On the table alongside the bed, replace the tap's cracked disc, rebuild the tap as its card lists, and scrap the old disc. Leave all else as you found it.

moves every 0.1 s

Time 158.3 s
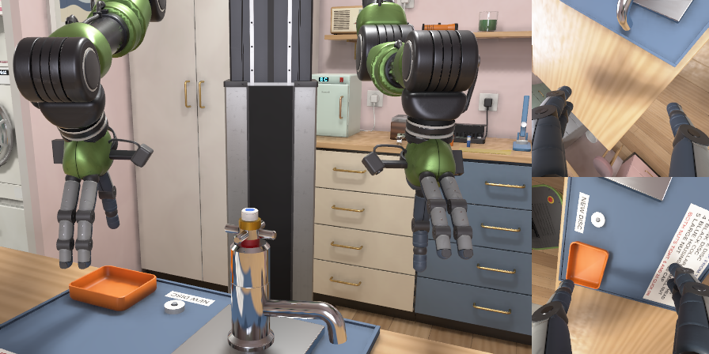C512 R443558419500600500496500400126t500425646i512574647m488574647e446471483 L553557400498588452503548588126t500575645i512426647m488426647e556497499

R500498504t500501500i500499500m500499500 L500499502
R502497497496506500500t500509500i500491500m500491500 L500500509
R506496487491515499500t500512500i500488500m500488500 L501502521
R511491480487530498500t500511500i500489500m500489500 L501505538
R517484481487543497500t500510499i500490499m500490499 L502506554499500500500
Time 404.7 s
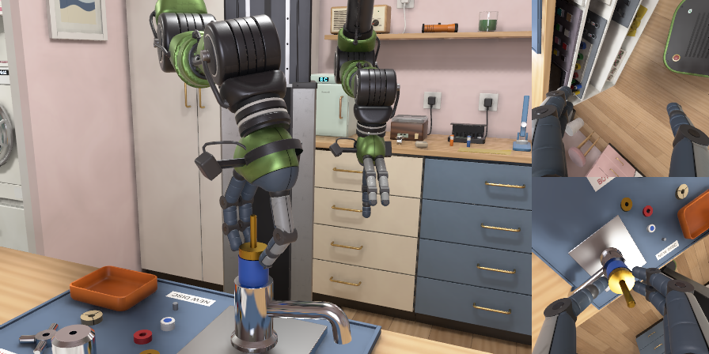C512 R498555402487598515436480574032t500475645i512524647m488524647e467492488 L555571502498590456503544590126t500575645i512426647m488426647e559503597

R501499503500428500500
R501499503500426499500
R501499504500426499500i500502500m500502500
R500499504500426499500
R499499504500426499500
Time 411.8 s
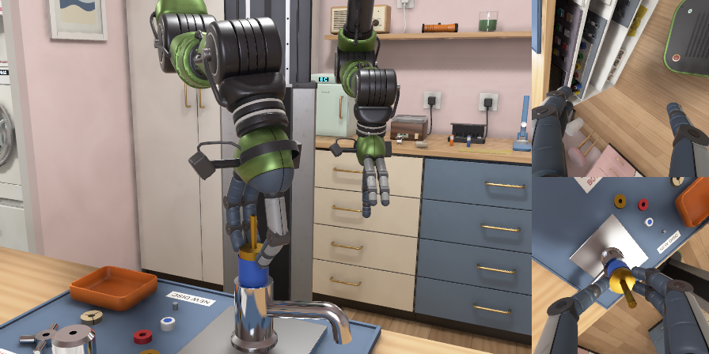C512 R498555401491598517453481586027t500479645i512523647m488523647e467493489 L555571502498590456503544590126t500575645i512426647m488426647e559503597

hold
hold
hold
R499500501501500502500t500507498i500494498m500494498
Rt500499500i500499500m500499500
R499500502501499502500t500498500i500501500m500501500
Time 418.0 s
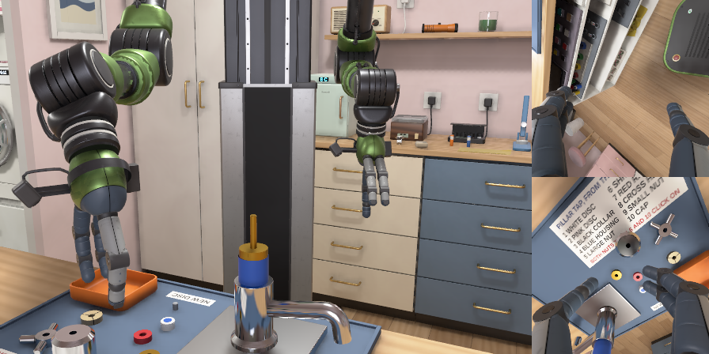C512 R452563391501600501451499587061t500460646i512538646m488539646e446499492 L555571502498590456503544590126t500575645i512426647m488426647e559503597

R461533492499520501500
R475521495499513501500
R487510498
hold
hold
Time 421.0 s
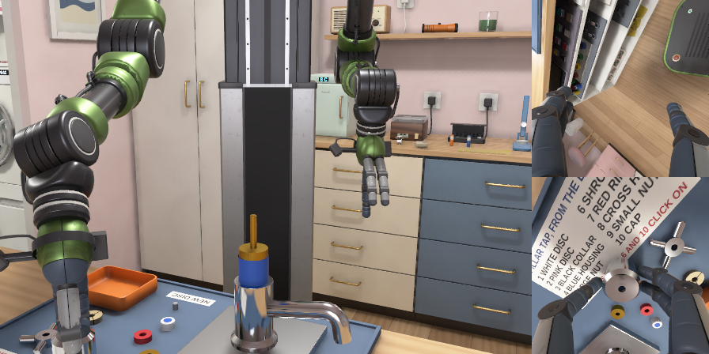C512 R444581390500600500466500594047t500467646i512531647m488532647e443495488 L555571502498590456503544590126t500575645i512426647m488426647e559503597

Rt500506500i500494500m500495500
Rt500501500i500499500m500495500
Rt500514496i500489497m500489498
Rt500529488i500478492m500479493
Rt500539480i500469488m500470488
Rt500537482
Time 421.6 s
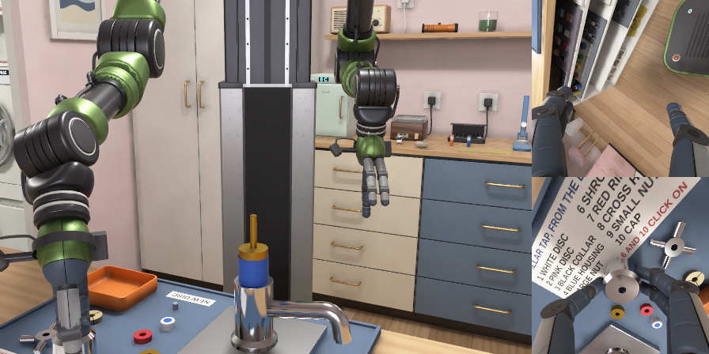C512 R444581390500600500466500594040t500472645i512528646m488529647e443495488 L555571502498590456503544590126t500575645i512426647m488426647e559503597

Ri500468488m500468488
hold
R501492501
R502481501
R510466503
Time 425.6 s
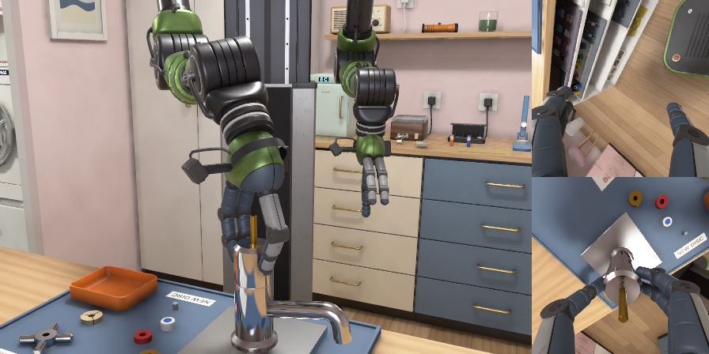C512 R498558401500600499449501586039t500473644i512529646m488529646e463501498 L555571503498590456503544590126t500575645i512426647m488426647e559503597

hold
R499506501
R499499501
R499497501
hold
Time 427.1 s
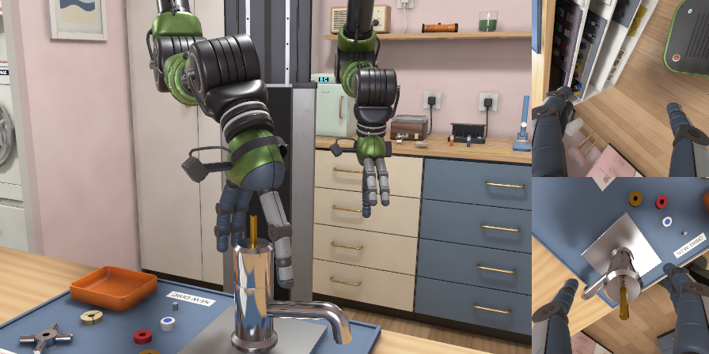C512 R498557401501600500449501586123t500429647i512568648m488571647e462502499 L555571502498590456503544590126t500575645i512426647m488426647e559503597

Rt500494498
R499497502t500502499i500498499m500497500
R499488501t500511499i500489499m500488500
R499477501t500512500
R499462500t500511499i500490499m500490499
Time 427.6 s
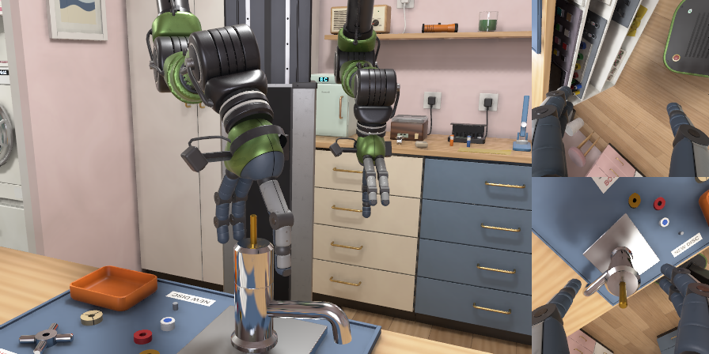C512 R498553401501600499449501586108t500437646i512562647m488561647e462502499 L555571502498590456503544590126t500575645i512426647m488426647e559503597

R497454501t500511500i500489500m500490500
R488456503500497500500t500512500i500488500m500489500
R475468506500493500500t500512500i500488500m500488500
R459494508500486500500t500512497i500488497m500489498
R449521509500481499500t500512492i500488492m500488493
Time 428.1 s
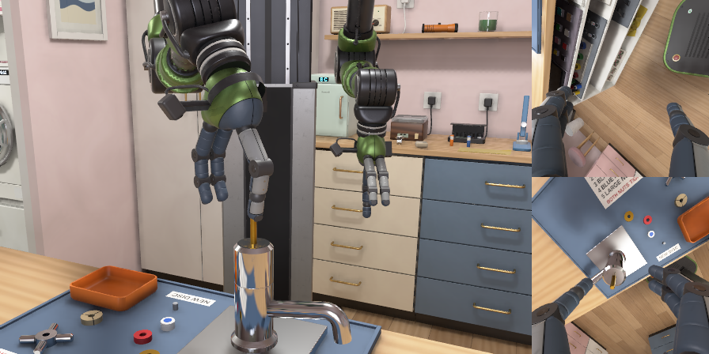C512 R489541403501600499441501581073t500455644i512544645m488545646e459503499 L555571502498590456503544590126t500575645i512426647m488426647e559503597

R448544509499479499500t500513486i500487486m500488487
R452556508499478498500t500512487i500488487m500488486
R457563508499478499500t500511491i500489491m500489490
R460564507499479499500t500506498i500496499m500495498
R464562507498480499500t500506496i500497498m500496498
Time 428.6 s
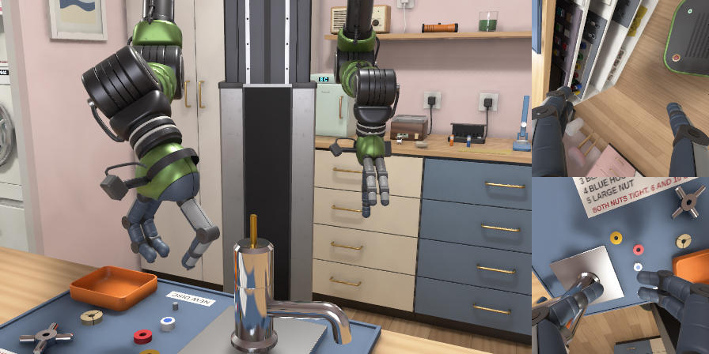C512 R470565406503600499419503559041t500471630i512528632m488529632e450506503 L555571502498590456503544590126t500575645i512426647m488426647e559503597

R467556506498482499500t500504499i500497499m500496499
R473546505498485499500t500507497i500494498m500494498
R479534504499489499500t500513494i500489496m500490496
R488519503t500502500i500498500m500498500
R495508502500497500500t500496502
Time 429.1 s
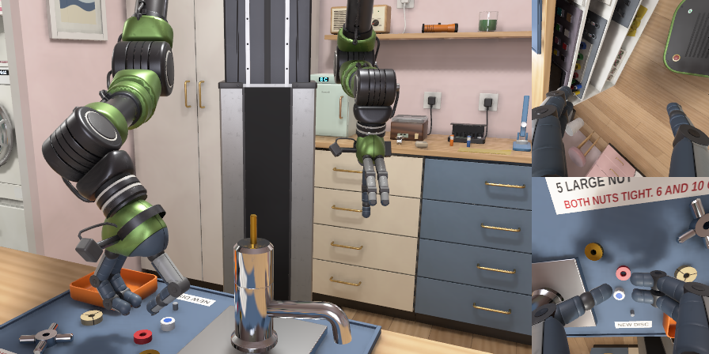C512 R461581407505600498410505544024t500481626i512521629m488521629e445504500 L555571502498590456503544590126t500575645i512426647m488426647e559503597

Rt500493504i500504502
hold
hold
R499510502
R498521502
R498527502
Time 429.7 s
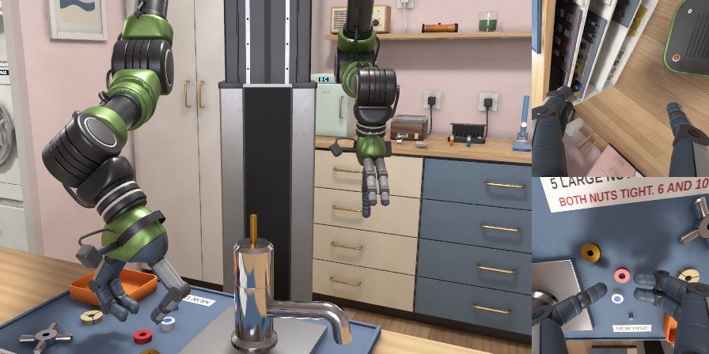C512 R460584408504600498410505543031t500475629i512524630m488523630e445503499 L555571502498590456503544590126t500575645i512426647m488426647e559503597

R499523501
R500514501
hold
hold
Ri500500501
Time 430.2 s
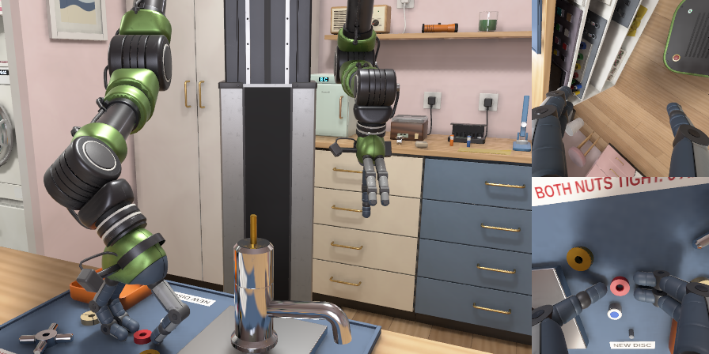C512 R460590408504600498410505543031t500475629i512524630m488523630e445501496 L555571502498590456503544590126t500575645i512426647m488426647e559503597

Rm500501501
hold
Rt500505500i500496500m500496500
hold
Rt500505500i500495500m500495500
Rt500505500i500496500m500496500
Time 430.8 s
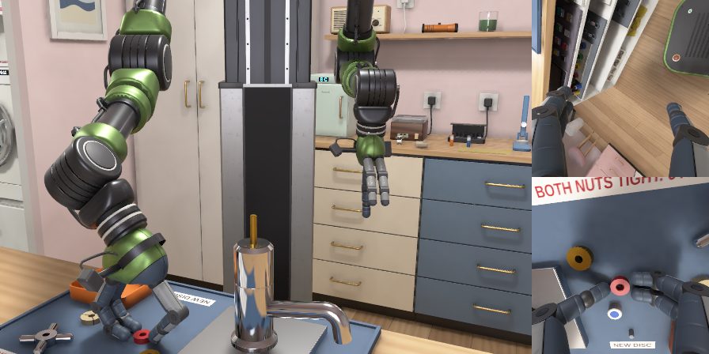C512 R460590408504600498410505543023t500480629i512520630m488519630e445501496 L555571502498590456503544590126t500575645i512426647m488426647e559503597

Rt500505500i500496500m500496500
Rt500505500i500496500m500496500
Rt500505500i500496500m500496500
Rt500501500i500501500m500500501
Rt500502498i500499499m500499499
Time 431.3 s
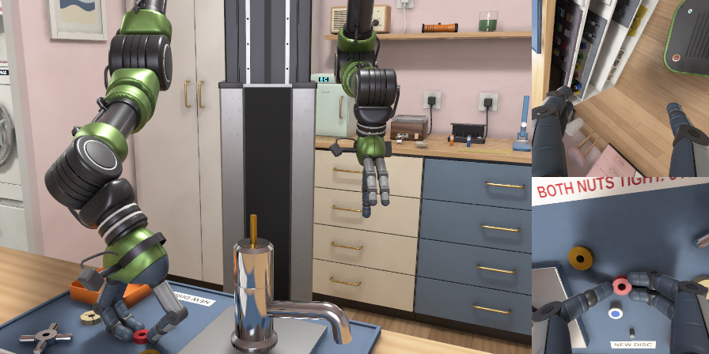C512 R460590408504600498410505543017t500483630i512517631m488517631e445501496 L555571502498590456503544590126t500575645i512426647m488426647e559503597

Rt500504497i500497498m500497498
R499501501i500497499
hold
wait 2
R500499501
R500498501
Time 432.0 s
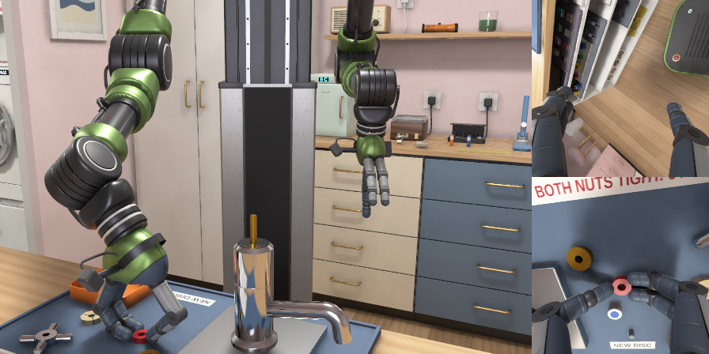C512 R460590408504600498410504543016t500484629i512517630m488516630e445501496 L555571502498590456503544590126t500575645i512426647m488426647e559503597

R500495501
R500491501
R500484501
R502476501
R511461499
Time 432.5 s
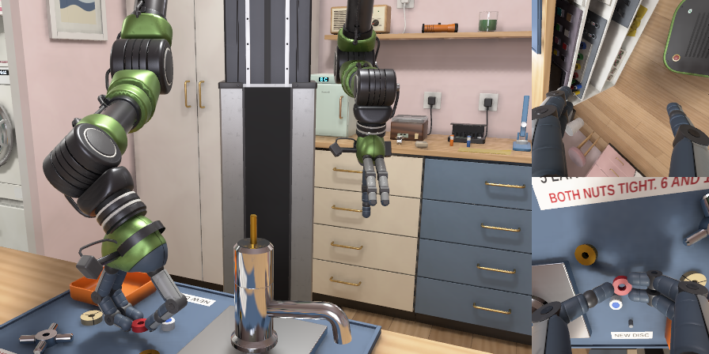C512 R460585408504600498410505543016t500484628i512517630m488516630e445503498 L555571502498590456503544590126t500575645i512426647m488426647e559503597

R521446497
R532434496
R539429496
R544427495
R547429495
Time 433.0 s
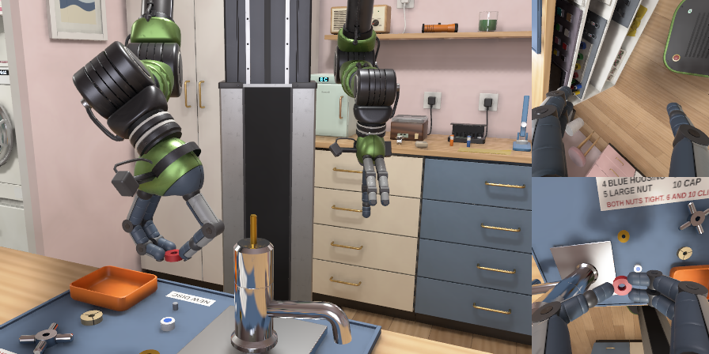C512 R473561406504600498410505543016t500484628i512517630m488516630e449505501 L555571502498590456503544590126t500575645i512426647m488426647e559503597

R553438493
R556450493
R553469494t500503500
R543484495
R527494497
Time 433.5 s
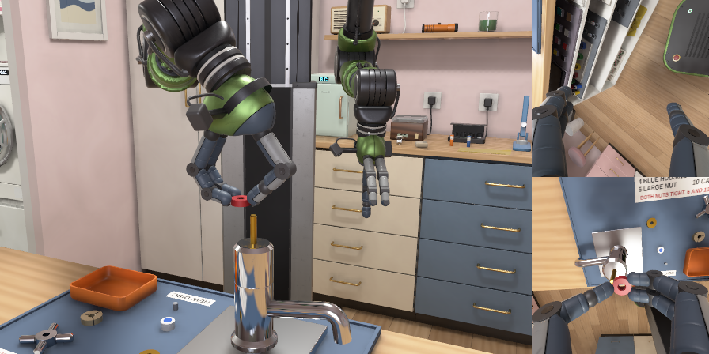C512 R495542402504600498410504543016t500484629i512517630m488516630e458500495 L555571502498590456503544590126t500575645i512426647m488426647e559503597

hold
hold
hold
hold
hold
hold
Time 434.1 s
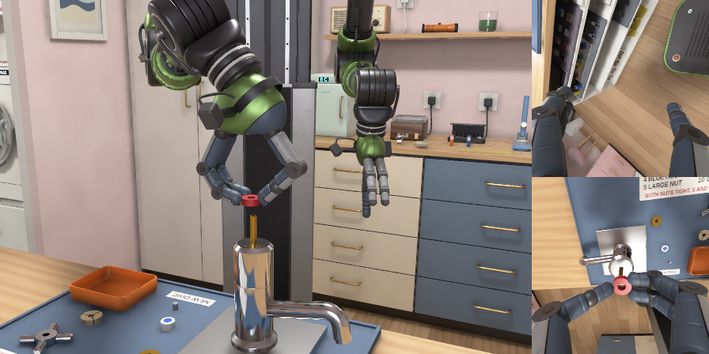C512 R497542402504600498410505543016t500484630i512517630m488517630e459499494 L555571502498590456503544590126t500575645i512426647m488426647e559503597

hold
R499500501
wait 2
R500504501
R501509501
R501512501
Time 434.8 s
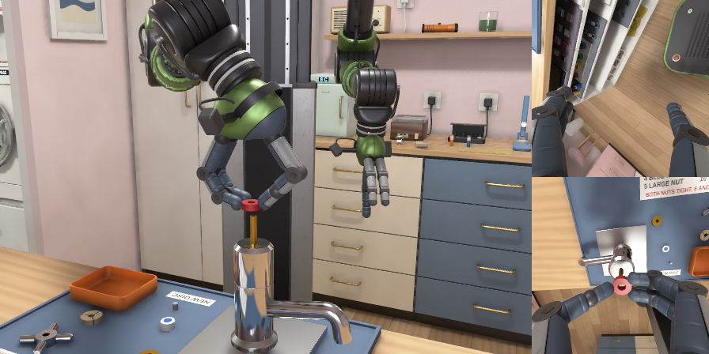C512 R497544402504600498410505543016t500484630i512517630m488517630e459499494 L555571502498590456503544590126t500575645i512426647m488426647e559503597

R501513501
R500517501
R500521501
R499523501
R499519501
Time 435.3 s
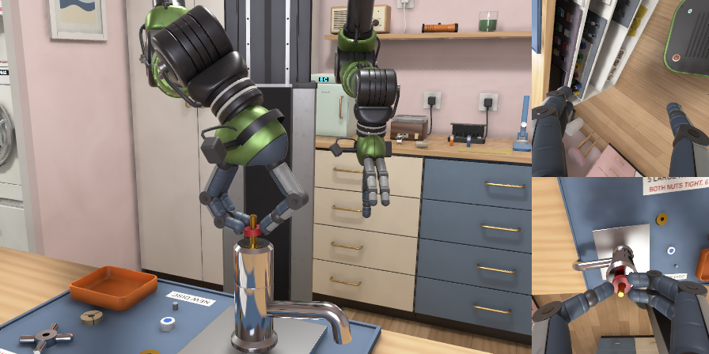C512 R498552402504600498410504543015t500484630i512516630m488516630e459499495 L555571502498590456503544590126t500575645i512426647m488426647e559503597

Rt500504498i500496498m500497499
R499505501
hold
hold
hold
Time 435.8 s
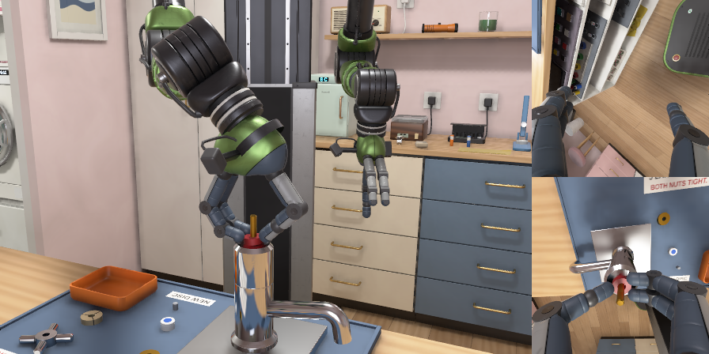C512 R498554402504600498410504543015t500484629i512516630m488516630e459499495 L555571502498590456503544590126t500575645i512426647m488426647e559503597

R499500501500501500500t500503499i500498499
R499500501500502500500t500501500i500499500m500499500
R499500501500503500500t500499500i500501500m500501500
R499499501499503500500t500498500i500502500m500502500
R500498501499503500500t500497499i500504500m500504500
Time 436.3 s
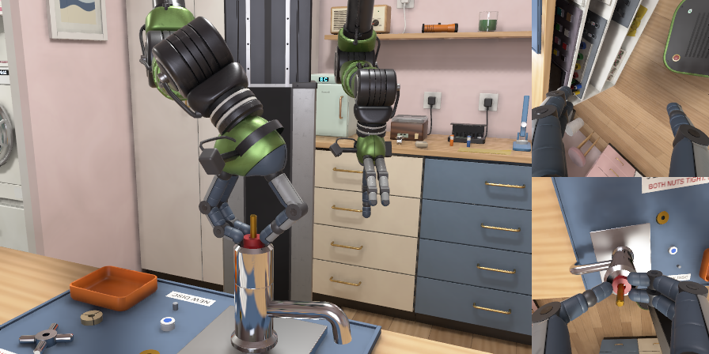C512 R497554402504600498411504546018t500482630i512517630m488517630e459500495 L555571502498590456503544590126t500575645i512426647m488426647e559503597

R500495502500503500500t500496499i500505500m500505500
R500485502500503500500t500488499i500512500m500512500
R499472502t500488500i500511500m500511500
R499458501m500509500
R494452501
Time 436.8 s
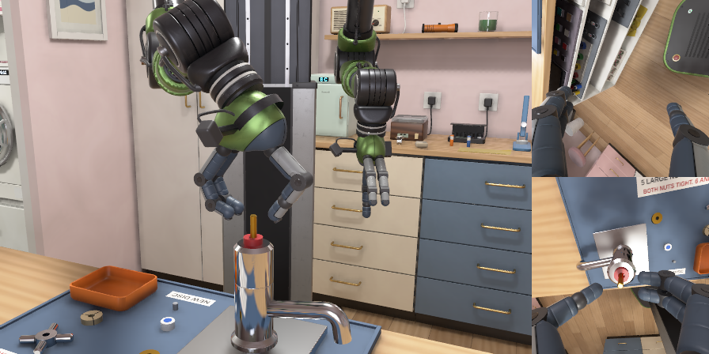C512 R497544402504600497413505549044t500469629i512530630m488530631e460500496 L555571502498590456503544590126t500575645i512426647m488426647e559503597

R476464502500501500500
R455485504501503500500
R438510505501505501500
R431528506501505501500
R431540505501505501500
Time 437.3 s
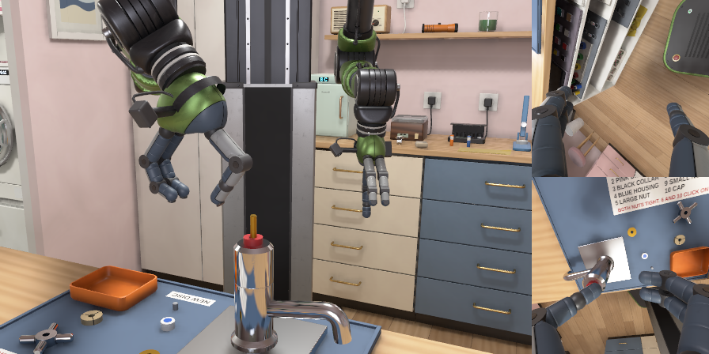C512 R477543403503600498415504553045t500468629i512530630m488531631e453502498 L555571502498590456503544590126t500575645i512426647m488426647e559503597

R432546506501506501500
R434548505501506501500
R435549506501506502500
R435548505500505501500
R436549505500505502500
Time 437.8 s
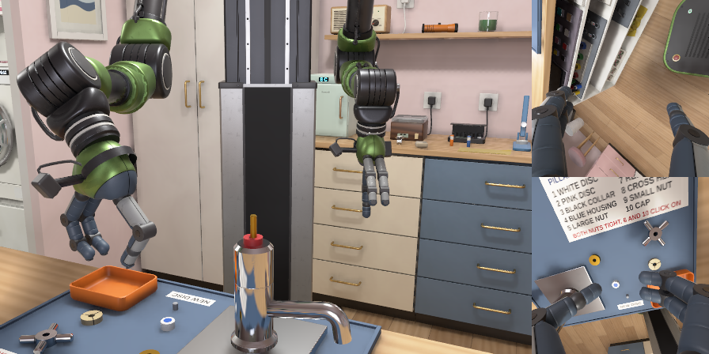C512 R450563405502600499420502559045t500468629i512530630m488531631e443505502 L555571502498590456503544590126t500575645i512426647m488426647e559503597

R438547505500505501500
R443543505500505501500
R453534504500504501500
R465525503500503501500
R479514502500502501500
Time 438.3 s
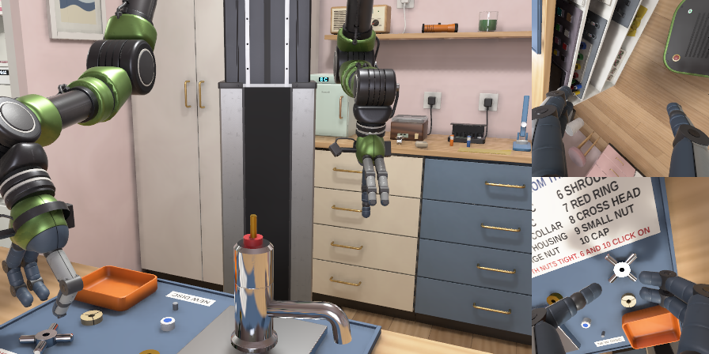C512 R429579406501600500423501564045t500468629i512530630m488531631e435503500 L555571502498590456503544590126t500575645i512426647m488426647e559503597

hold
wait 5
R501499501
hold
hold
R502510501500501500500
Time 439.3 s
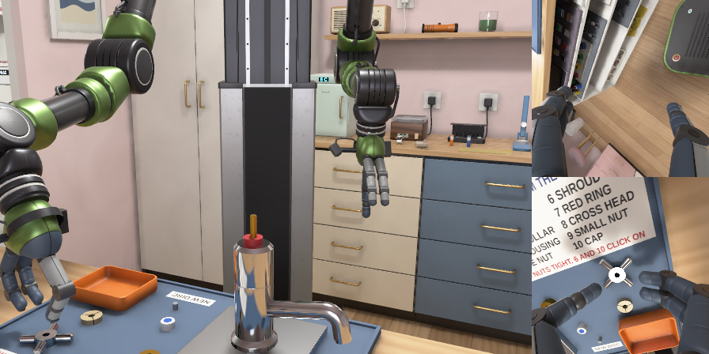C512 R428580407501600500424501565045t500468629i512530630m488531631e434503499 L555571502498590456503544590126t500575645i512426647m488426647e559503597

R503521501
R503527501
R501525500
R500516501
hold
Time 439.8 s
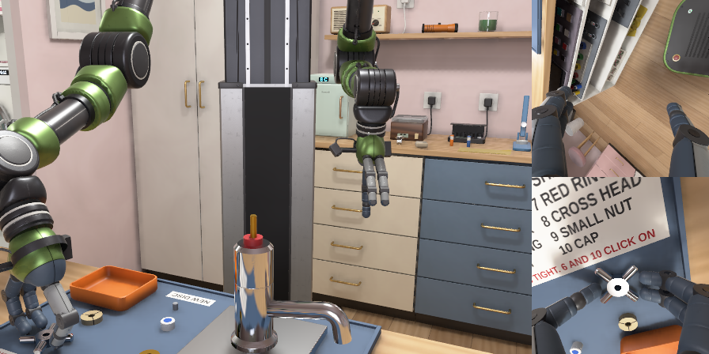C512 R428589406501600500424500565045t500468629i512530630m488531631e433500495 L555571502498590456503544590126t500575645i512426647m488426647e559503597

hold
hold
hold
hold
Rt500505500i500495500m500495500
hold
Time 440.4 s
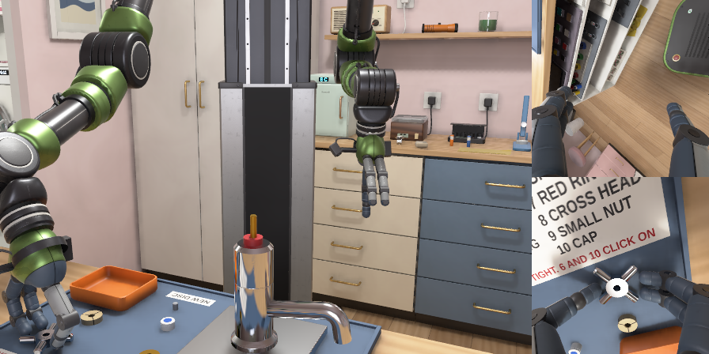C512 R428590407501600500424500565044t500469629i512530630m488530631e433500495 L555571502498590456503544590126t500575645i512426647m488426647e559503597

Rt500505500m500495500
Rt500505500i500495500m500495500
Rt500505500i500495500m500495500
Rt500505500m500495500
Rt500501500i500500501m500499500
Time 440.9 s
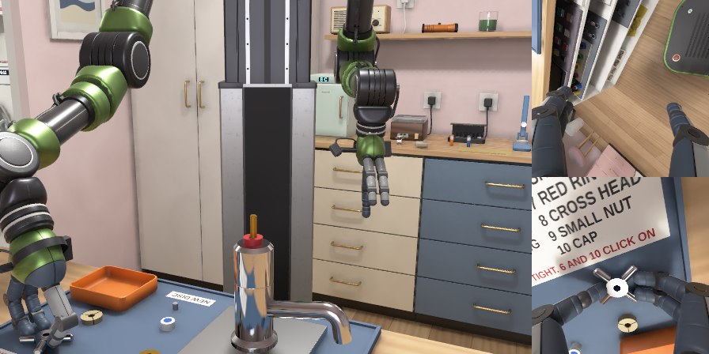C512 R428590407501600500424500565031t500476630i512524630m488524631e433500496 L555571502498590456503544590126t500575645i512426647m488426647e559503597

Rt500503498i500499499m500499499
Rt500505497i500497498m500497498
Ri500496498m500496498
Rt500505497i500495498m500495498
Rt500505498
